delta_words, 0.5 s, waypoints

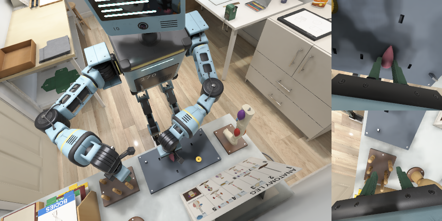R -263 749 195, 0 100 0, 81 0 -58, 49. L -71 892 336, -4 99 10, -92 0 -40, 27. Base. Camera 907, -9 82 57, 99 11 0

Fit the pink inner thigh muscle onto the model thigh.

R right 0 L left 1 up 18 away 1 close 27 B500500500
